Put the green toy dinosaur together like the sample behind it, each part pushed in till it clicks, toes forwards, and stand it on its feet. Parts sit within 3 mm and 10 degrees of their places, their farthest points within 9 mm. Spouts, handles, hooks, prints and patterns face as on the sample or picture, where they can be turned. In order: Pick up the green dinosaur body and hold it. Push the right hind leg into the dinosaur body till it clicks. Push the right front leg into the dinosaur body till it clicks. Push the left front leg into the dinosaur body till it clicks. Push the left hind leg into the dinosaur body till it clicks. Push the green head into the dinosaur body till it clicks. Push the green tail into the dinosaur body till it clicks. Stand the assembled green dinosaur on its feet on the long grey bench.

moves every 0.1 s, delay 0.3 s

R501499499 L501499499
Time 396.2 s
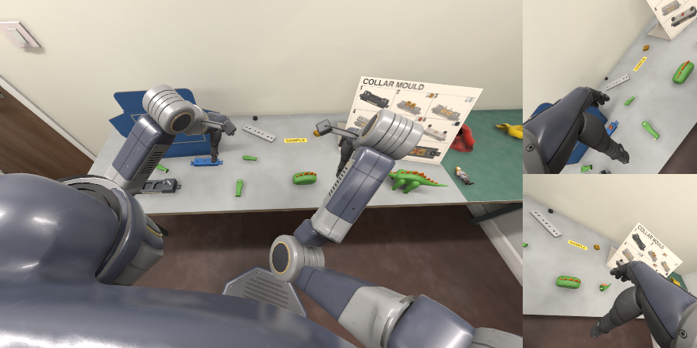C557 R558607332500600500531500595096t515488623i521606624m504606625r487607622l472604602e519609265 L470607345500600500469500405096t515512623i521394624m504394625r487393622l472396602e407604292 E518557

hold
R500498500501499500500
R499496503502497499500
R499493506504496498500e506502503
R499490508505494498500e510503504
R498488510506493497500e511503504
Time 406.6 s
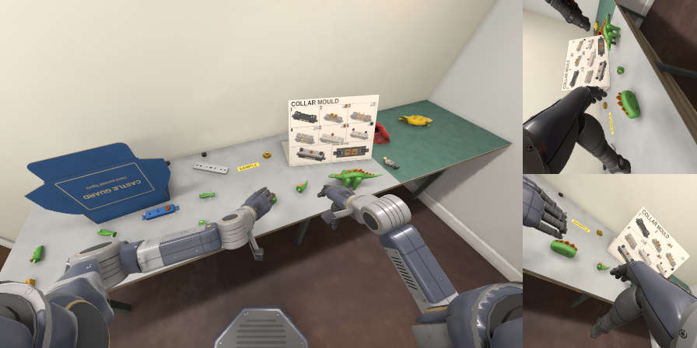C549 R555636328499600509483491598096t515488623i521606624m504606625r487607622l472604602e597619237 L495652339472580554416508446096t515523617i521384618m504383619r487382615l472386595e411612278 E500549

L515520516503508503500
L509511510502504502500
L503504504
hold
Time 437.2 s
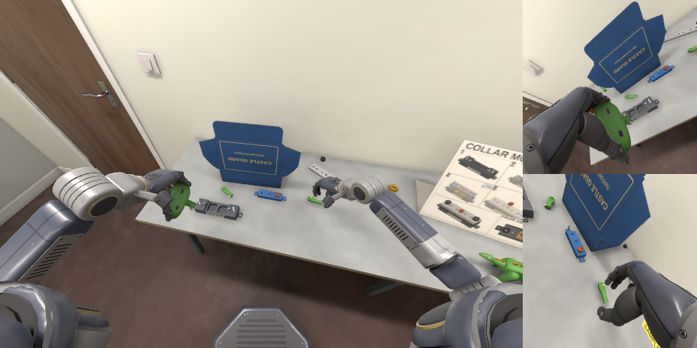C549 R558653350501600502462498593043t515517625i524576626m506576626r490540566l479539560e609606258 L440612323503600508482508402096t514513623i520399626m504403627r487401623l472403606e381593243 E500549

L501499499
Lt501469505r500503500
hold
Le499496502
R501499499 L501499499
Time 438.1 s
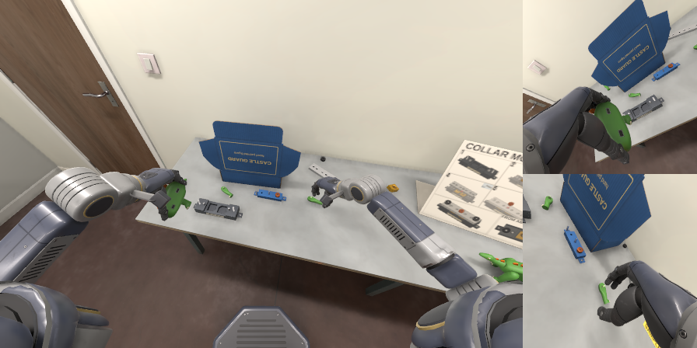C549 R558653350500600502463498593043t515517625i524576626m506576626r490540566l479539560e608607258 L438611323501600508483509402096t515512623i520399626m504403627r487401623l472403606e380592242 E500549

B500507496
B500515493
B500523489
B501531485
Lt498469505i500512503r500504501 B501538481
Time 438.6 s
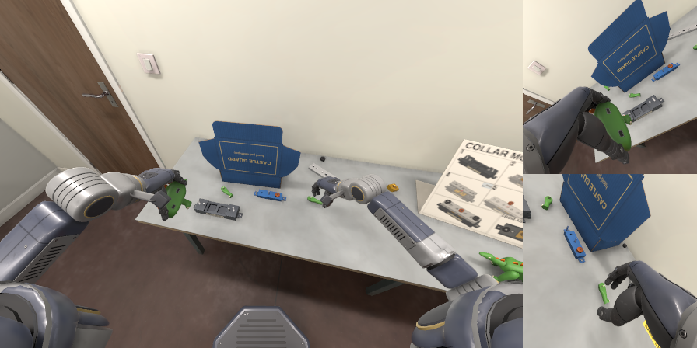C549 R558653351500600502463498593043t515517625i524576626m506576626r490540566l479539560e607607258 L438611323501600509483509402096t515512623i520399626m504403627r487401623l472403606e379592242 E500549

B501544479
L499500499 B501550476
B501555473
B501559471
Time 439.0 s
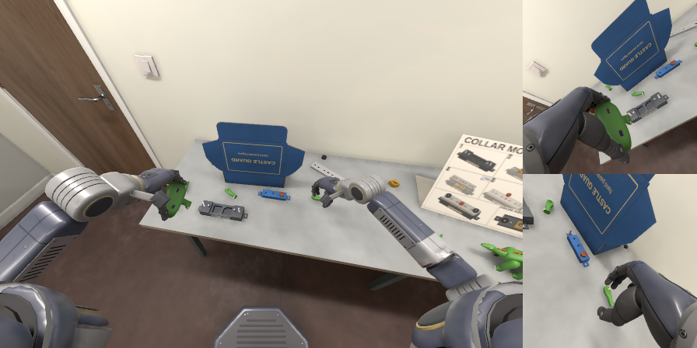C549 R558653351500600502463498593043t515517625i524576626m506576626r490540566l479539560e607607258 L438611323501600509483509402096t515512623i521399626m504403627r487401623l472403606e379592242 E500549

B502562470
B502564469
R499500500 B502566468
B502567468
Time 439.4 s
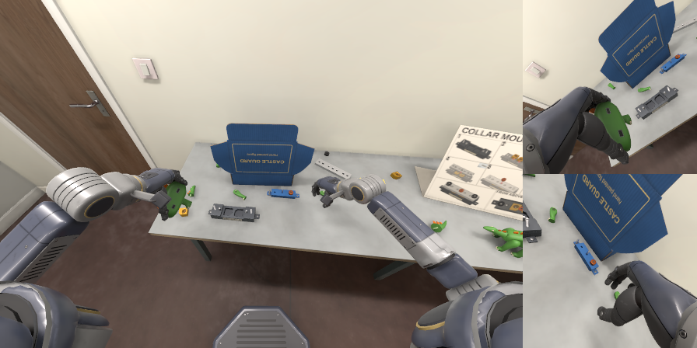C549 R558653351500600502463498593043t515517625i524576626m506576626r490540566l479539560e607607258 L438611323501600509483509402096t514512623i521399626m504403627r487401623l472403606e380592242 E500549

B503566468
B503565468
B502563469
B501559471
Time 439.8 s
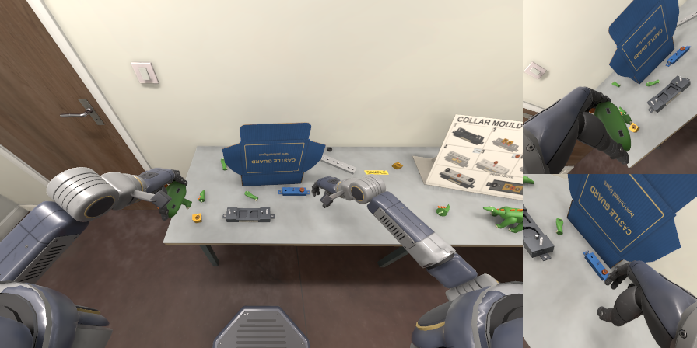C549 R558653351500600502463498593043t515517625i524576626m506576626r490540566l479539560e608607258 L438611323501600509483509402096t514512623i521399626m504403627r487401623l472403606e380592242 E500549

B501555474
B501550476
Lt500470505i498512502m501512499 B501544478
B501538481
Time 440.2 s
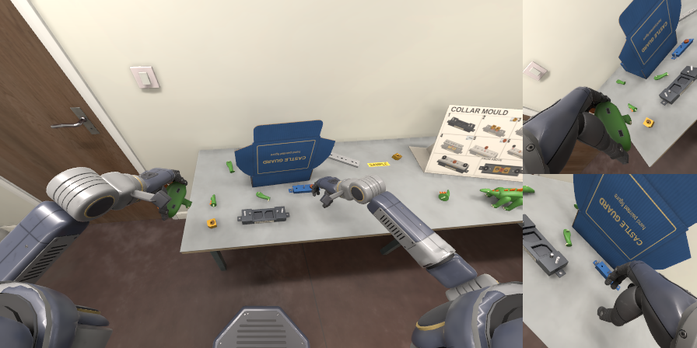C549 R558653351500600502463498593043t515517625i524576626m506576626r490540566l479539560e608607258 L438611323502600508483509402096t514512623i521399626m504403627r487401623l472403606e381592242 E500549

B501532485
B501524488
B500516492
B500508496
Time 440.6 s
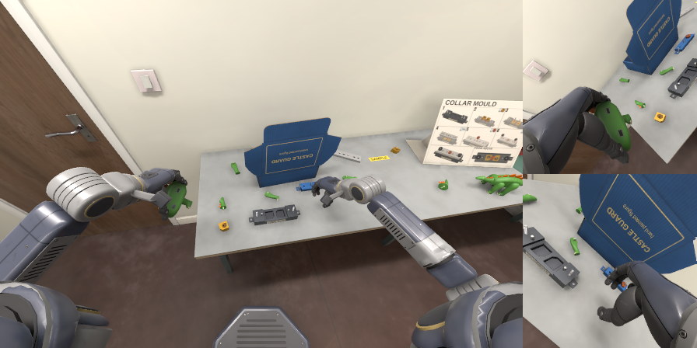C549 R558653351500600502463498593043t515517625i524576626m506576626r490540566l479539560e609607258 L438611323502600509483509402095t515512623i520401626m504402627r487401623l472403606e381592242 E500549

hold
hold
hold
hold
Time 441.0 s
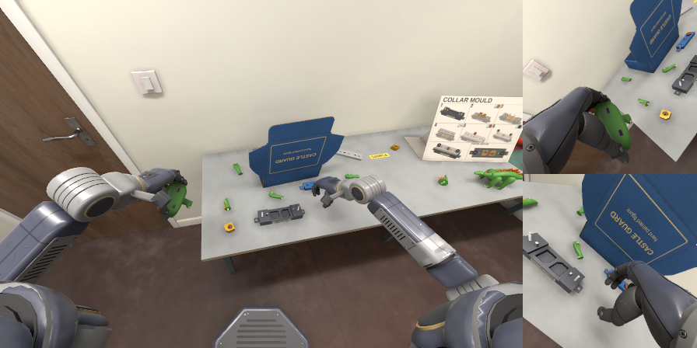C549 R559653350500600502463498593043t515517625i524576626m506576626r490540566l479539560e609607258 L439611323502600509483509402095t515512623i520400626m504402627r487401623l472403606e381592242 E500549

hold
R491498503500503500500
R483498509500507500500
R473500515500512500500
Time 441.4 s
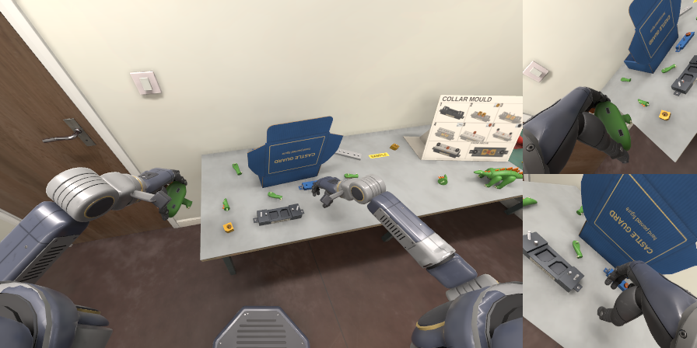C549 R558653351500600502463498593043t515517625i524576626m506576626r490540566l479539560e607607258 L438611323501600509483509402095t515512623i520400626m504402627r487401623l472403606e380592242 E500549

R464502520500516500500
R458506523500518500500e468507539
R457511524500519500500e464503541
R458515523500518500500
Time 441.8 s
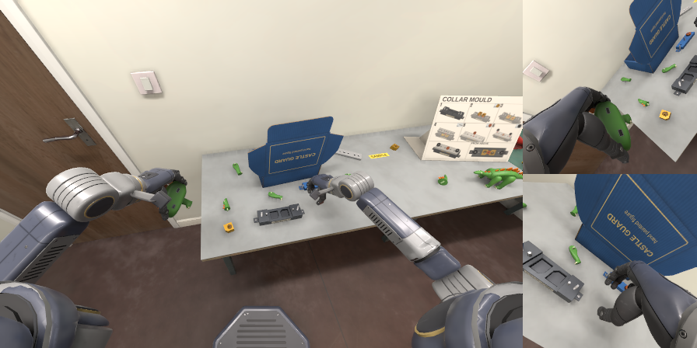C549 R551653355500600502473499596043t515517625i524576626m506576626r490540566l479539560e603609265 L438611323501600509483509402095t515512623i520400626m504402627r487401623l472403606e380592242 E500549

R459519522500518500500
R461523521500517500500
R464525519500515500500 Lt498470504i500511502
R473521515500512500500
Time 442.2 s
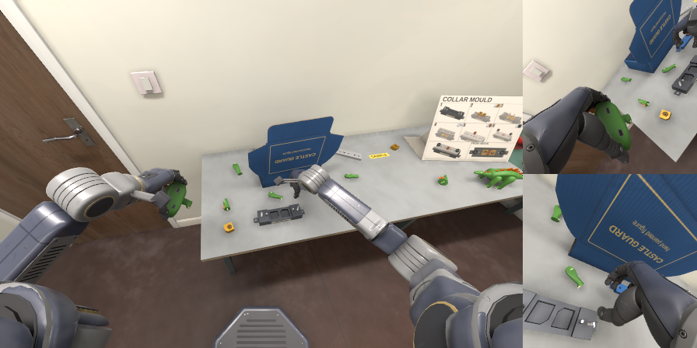C549 R532658365500600500501500600043t515517625i524576626m506576626r490540566l479539560e587611281 L438611323501600509483509402095t515512623i520400626m504402627r487401623l472403606e380592242 E500549

R483514510501508500500
R493506504501504500500
R499501500
hold
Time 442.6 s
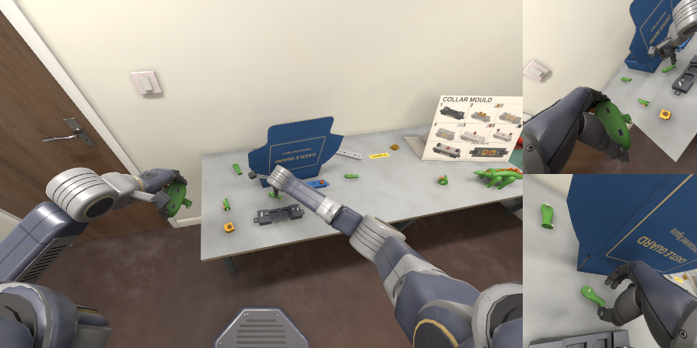C549 R517668374501600499523501597043t515517625i524576626m506576626r490540566l479539560e568610293 L438611323502600509483509402095t515511623i521400626m504402627r487400623l472403606e381592241 E500549

hold
hold
hold
R501505499
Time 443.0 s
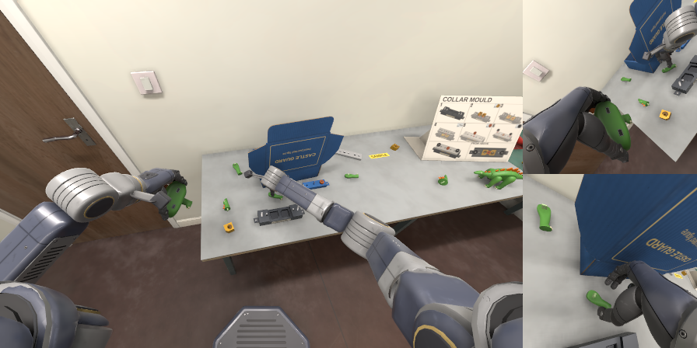C549 R515670375501600500527500596043t515517625i524576626m506576626r490540566l479539560e564609295 L438611323502600509483509402095t515511623i521400626m504402627r487400623l472403606e380592242 E500549

R502511499501500501500e499500501
R502516499
R503520500
R501519499
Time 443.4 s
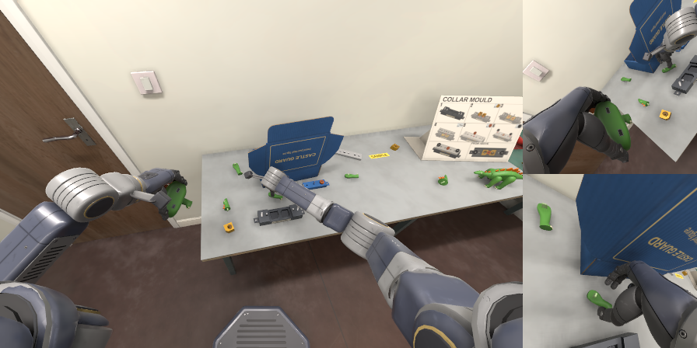C549 R515672375501600500527500596043t515517625i524576626m506576626r490540566l479539560e564609294 L438611323502600509483509402095t515511623i521400626m504402627r487400623l472403606e381592242 E500549

R501515499
R501510499
R501506499501501500500
hold
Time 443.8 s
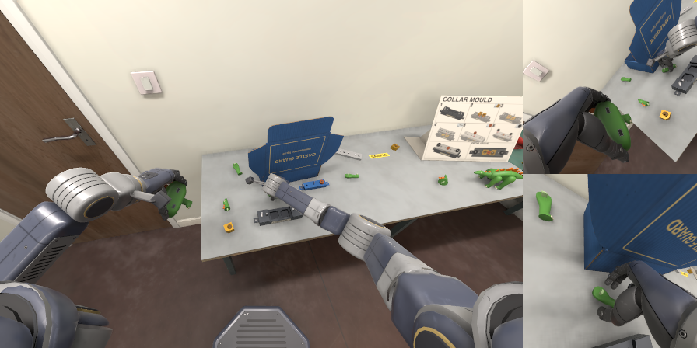C549 R515680375500600500527500596043t515517625i524576626m506576626r490540566l479539560e563610294 L438611323502600509483509402095t515511623i521400626m504402627r487400623l472403606e381592241 E500549

hold
hold
Rt500506500i500494500m500495500
hold
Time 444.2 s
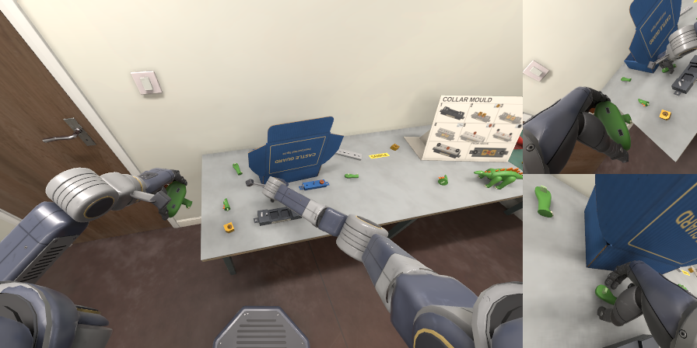C549 R515682375500600501527499596043t515517625i524576626m506576626r490540566l479539560e561611294 L438611323502600509483509402095t515511623i521400626m504402627r487400623l472403606e381592242 E500549

Ri500494500m500495500
Rt500505500i500493500m500494500
Rt500505500i500494500m500495500
Ri500493500m500494500
Rt500505500i500493500m500494500
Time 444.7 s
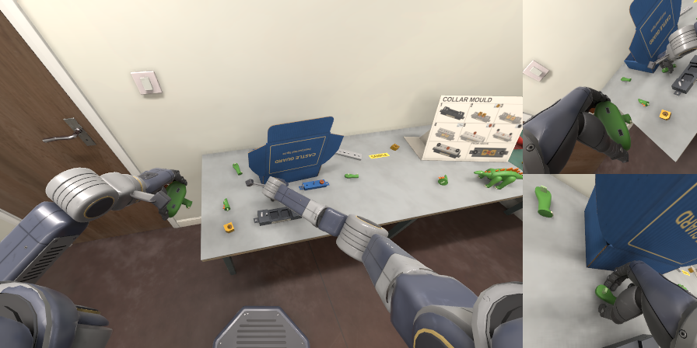C549 R515682375500600501527499596032t515523625i524570626m506570626r490540566l479539560e561611294 L438611323502600509483509402095t515511623i521400626m504402627r487400623l472403606e381592242 E500549

Rt500505500i500493500m500494500
Rt500501500i500498500m500494500
Ri499499499m500494500
Rm500497499
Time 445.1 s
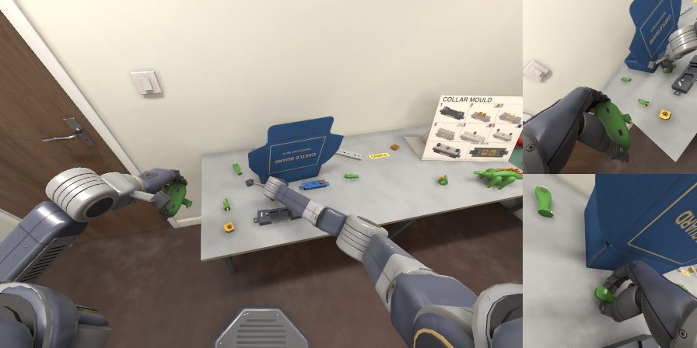C549 R515682375500600501527499596021t515527625i524562626m506563626r490540566l479539560e561611294 L438611323502600509483509402095t515511623i521400626m504402627r487400623l472403606e381592242 E500549

R501500499t500509498i499493498m500499499l500500499
Rt501514497i499491498m500498498r500500497l500500498
Rt501517496i499491498m500496498l501500497
Rr500500497
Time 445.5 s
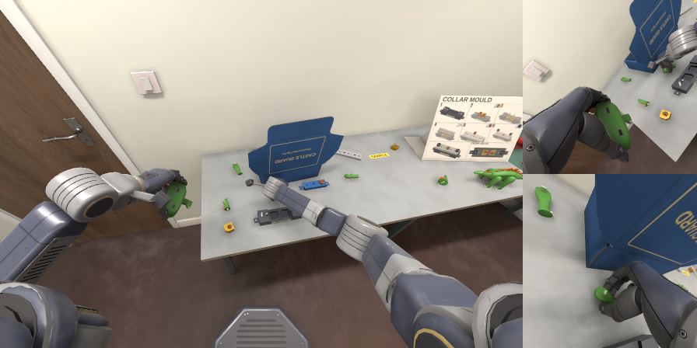C549 R515682375500600501527499596019t515526625i523562626m506559626r490540566l479539560e561611294 L438611323502600509483509402095t515511623i521400626m504402627r487400623l472403606e381592242 E500549

Rt502515496r500500497l501501497
R501498499r500500497
R501495499i499491497l500500498
R501488499m499494497r500500497l500500498
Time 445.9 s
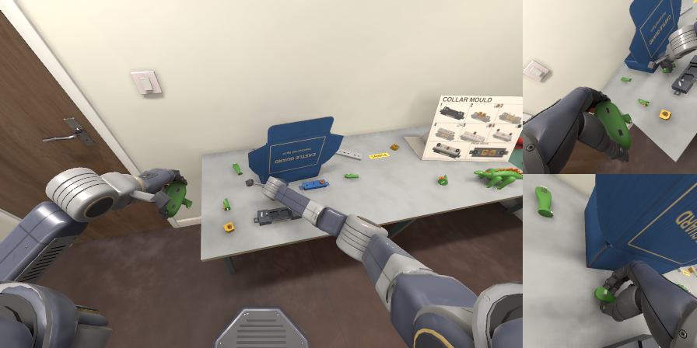C549 R515682375500600501527499596017t514528625i524560626m506559625r490540563l479539557e561611294 L438611323502600509483509402095t515511623i521400626m504402627r487400623l472403606e381592242 E500549

R501480499
R501476499r500501497l500501498
R501478499
R501485499
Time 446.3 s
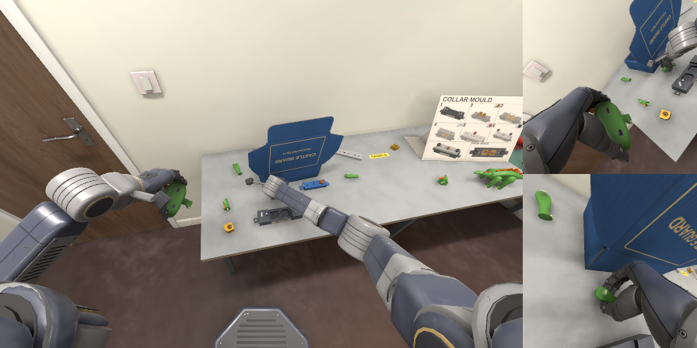C549 R515679375500600501527499596017t514528625i525560626m506559625r490540560l479539554e562611293 L438611323502600509483509402095t515511623i521400626m504402627r487400623l472403606e381592241 E500549

Rm500495498r499501498l500501499
R501498499
hold
hold
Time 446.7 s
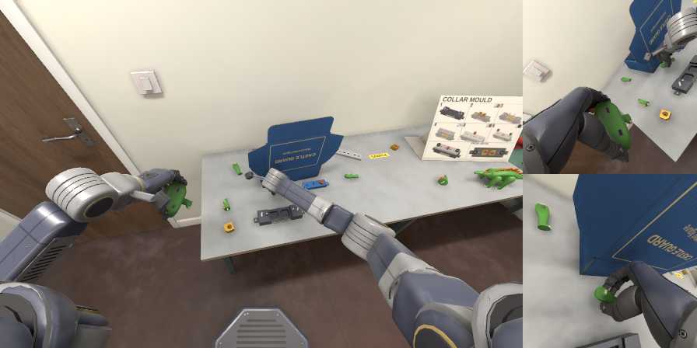C549 R515671375500600501528499596017t514528625i525560626m506559625r490541558l479540553e565610294 L438611323502600509483509402095t515511623i521400626m504402627r487400623l472403606e381592242 E500549

R507495496500499500500r500502499l500501499e509498500
R515489493500498500500
R526483489499497501500
R534479485499496501500
R540479483499495500500
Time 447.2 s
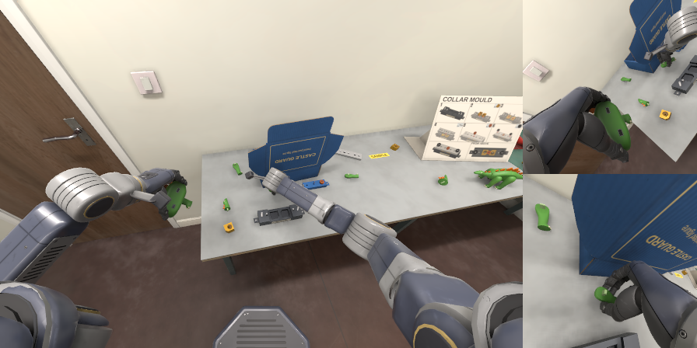C549 R516670375500600501527499596017t514528625i525560626m506559625r490542556l478541551e567610294 L438611323502600509483509402095t515511623i521400626m504402627r487400623l472403606e381592241 E500549

R543483482499494500500e534504474
R544490481499494500500e532504470
R545498480499495500500e528506467
R545504480499495500500e524506465
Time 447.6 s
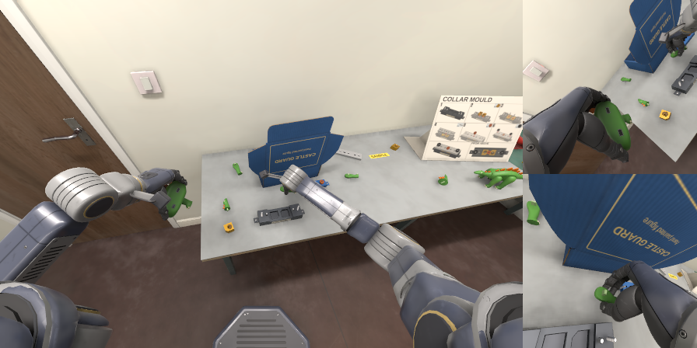C549 R530662369500600500521500598017t514528625i525560626m506559625r490543556l478542551e580612285 L438611323502600509483509402095t515511623i521400626m504402627r487400623l472403606e380592242 E500549

R545509481499495500500t503515496e520505464
R543515482499495500500e516504465
R541521482499495500500e513503468
R538525484499495500500e510501472
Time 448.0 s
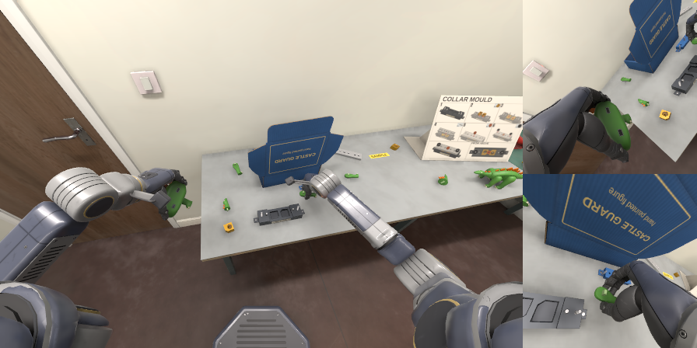C549 R550660361500600499513501599017t514528625i525560626m506559625r490543556l478542551e593615271 L438611323502600509483509402095t515511623i521400626m504402627r487400623l472403606e380592242 E500549

R534525486499496500500e507500477
R525521489500497500500e505499484
R516514492500498500500
R509506495
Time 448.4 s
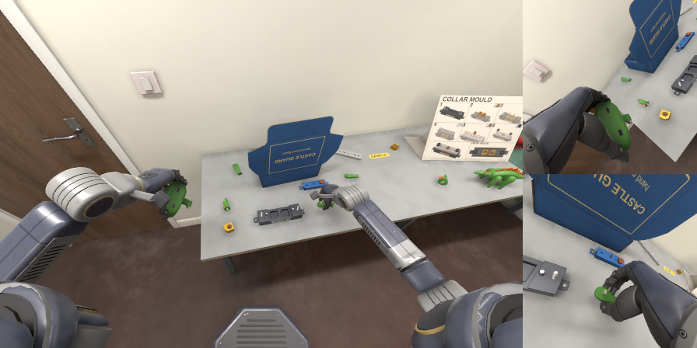C549 R568669354500600498505502600017t515528625i525560626m506559625r490543556l478542551e598616256 L438611323502600509483509402095t515511623i521400626m504402627r487400623l472403606e380592242 E500549

R503501498
hold
hold
R500504499500500501500
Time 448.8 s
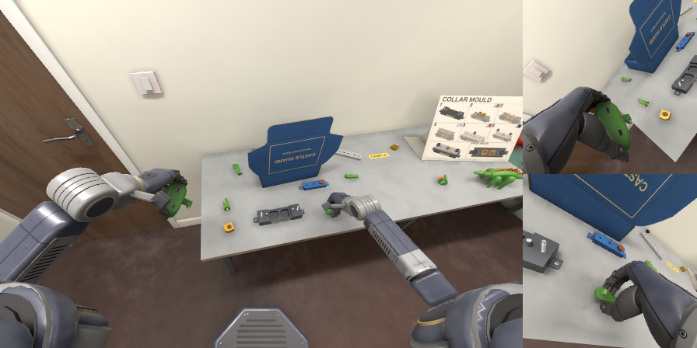C549 R576676350499600498501502600017t515528625i525560626m506559625r490543556l478542551e600616251 L438611323501600509483509402095t515511623i521400626m504402627r487400623l472403606e380592242 E500549

R500509499500499501500
R500512499
R500511499
R499508499
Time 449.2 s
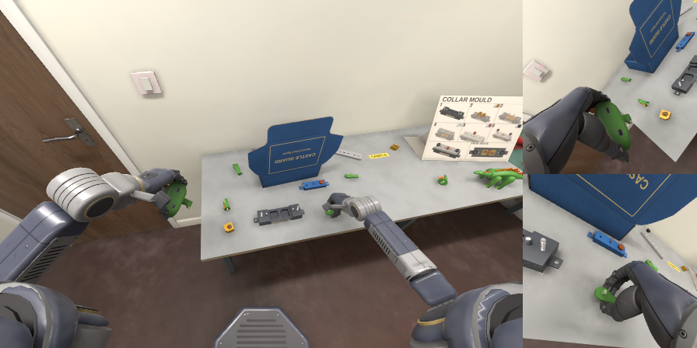C549 R576678350499600497501503600017t515528625i525560626m506559625r490543556l478542551e600616251 L438611323502600509483509402095t515511623i521400626m504402627r487400623l472403606e380592242 E500549

R500504499
R500501499
hold
hold
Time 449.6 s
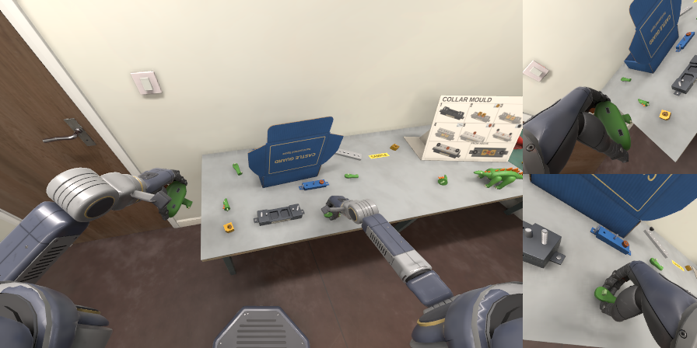C549 R575682350499600497501503600017t515528625i525560626m506559625r490543556l478542551e599617251 L438611323501600509483509402095t515511623i521400626m504402627r487400623l472403606e380592242 E500549

Rt503511497i498493498m500496498
Rt501504499i499498499m500499499
Rt500499500i500501500m500501500
Rt500498500i500502500m500502500
Rt500497500i500503500m500503500
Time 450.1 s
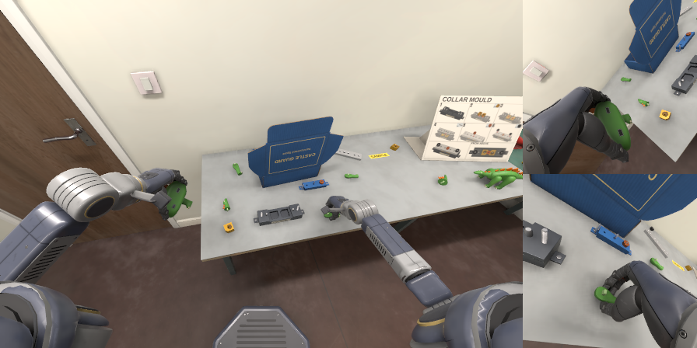C549 R576683350499600497501503600017t515528625i524560626m506559625r490543556l478542551e598618251 L438611323501600509483509402095t515511623i521400626m504402627r487400623l472403606e380592242 E500549

Rt500496500i500504500m500505500
Rt500493499i500511499m500511500r500498504l500498503
Rt500496499i500509499l500499503
Rt500499499r500498507l501498506
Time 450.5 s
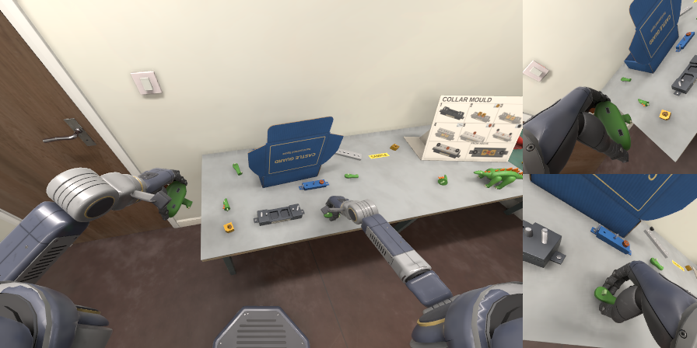C549 R576682350499600497501503600023t515525625i524563626m506562625r490543556l478542551e598618251 L438611323501600509483509402095t515511623i521400626m504402627r487400623l472403606e380592242 E500549

Rt500501500i499501500r500500504l501499502
Rr500500503l501498504
R500497499500499501500r500500502
R500492499r500500502
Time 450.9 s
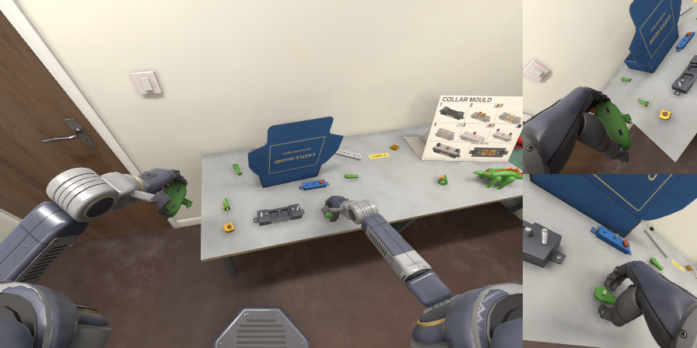C549 R576682350499600497501503600037t515521624i524573625m506572625r490541561l478540555e598618251 L438611323501600509483509402095t515511623i521400626m504402627r487400623l472403606e380592242 E500549

R501484499r500500502l500500502
R501477499501500500500r500500502
R500472499
R500471499r500499501e510491503
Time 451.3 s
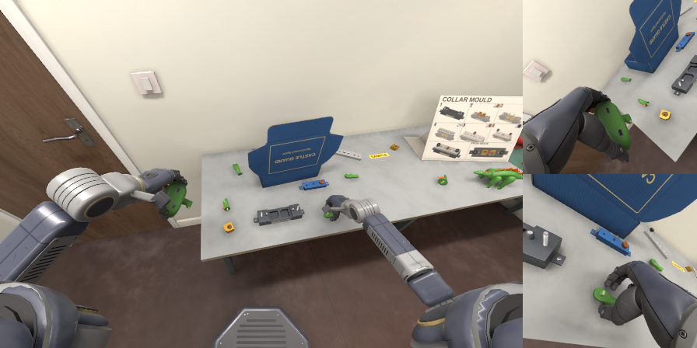C549 R575680350498600497500503600036t515521624i523572625m506572625r490541564l479539558e599617251 L438611323501600509483509402095t515511623i521400626m504402627r487400623l472403606e380592242 E500549

R501475499
R500483499
R500491500
hold
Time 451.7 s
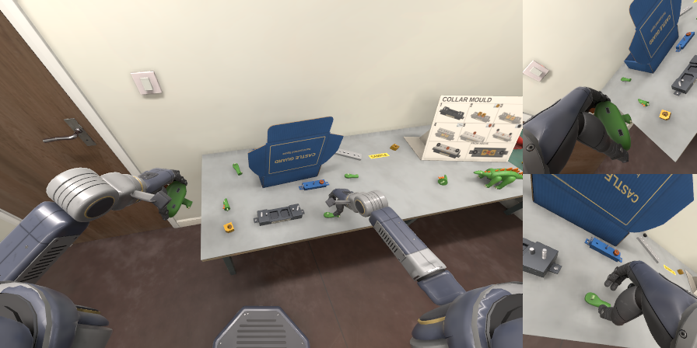C549 R576668350498600498500502600036t515521624i523572625m506572625r490541566l478539559e602614251 L438611323502600509483509402095t515511623i521400626m504402627r487400623l472403606e380592242 E500549

Lt498470504i499512503m501514500r501505501
hold
L502499499
R501499499 L509499501500500498500
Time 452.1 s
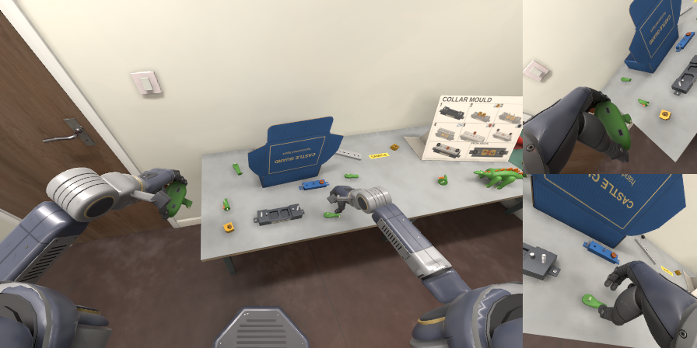C549 R576665350498600498500502600036t515521624i523572625m506572625r490540566l478539559e604613251 L438611323501600509483509402095t515511623i521400626m504402627r487400623l472403606e380592242 E500549

R503498499 L518499504500499496500
R504497499 L529499507500498494500
R505497499 L539499510499498493500
R507496499 L545499512499497492500e513505546
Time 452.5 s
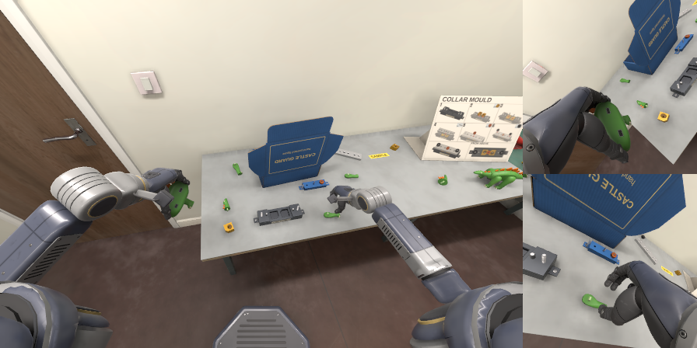C549 R576665350498600498500502600036t515521624i523572625m506572625r490540566l478539559e604613251 L441611324504600508483509402095t514511623i521399626m503402627r487400623l472403606e381592243 E500549

R508496499 L547500512500497491500e517506544
R508495499 L547503512500497490500e522510538
R509493499 L547507512499497490500e525513533
R511493499 L546510511499498491500e527514529
